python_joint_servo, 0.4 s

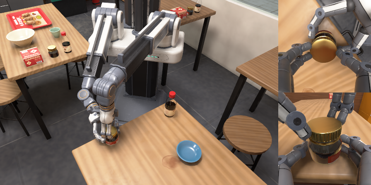R joints -2 66 99 93 -45 -19, 683 18 29, 65 72 -26, 74 -67 0, 58, tips 0 -37 145, 12 38 146, -12 37 147. L joints -13 92 230 0 -91 15, 686 22 79, 1 0 -100, -100 -3 -1, 47, tips 0 31 145, 12 -33 146, -12 -33 146. Torso joints 538. Camera 1202 253 833, -71 -14 -69, -20 98 1
right.servo_j([-0.026, 1.154, 0.099, 1.622, -0.779, -0.340])
right.gripper.move(0.058)
right.move_thumb(0.000, -0.037, 0.145)
right.move_index(0.012, 0.038, 0.146)
right.move_middle(-0.012, 0.037, 0.147)
left.servo_j([-0.231, 1.604, 0.230, -0.006, -1.594, 0.258])
left.gripper.move(0.047)
left.move_thumb(0.000, 0.031, 0.145)
left.move_index(0.012, -0.033, 0.146)
left.move_middle(-0.012, -0.033, 0.146)
torso.move(0.538)

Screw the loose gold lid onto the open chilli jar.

right.servo_j([-0.027, 1.155, 0.100, 1.620, -0.779, -0.337])
right.gripper.move(0.043)
right.move_thumb(0.000, -0.011, 0.138)
right.move_index(0.012, 0.018, 0.142)
right.move_middle(-0.012, 0.014, 0.142)
left.servo_j([-0.227, 1.602, 0.229, -0.002, -1.599, -0.648])
left.gripper.move(0.032)
left.move_thumb(0.000, 0.006, 0.137)
left.move_index(0.012, -0.013, 0.142)
left.move_middle(-0.012, -0.012, 0.141)
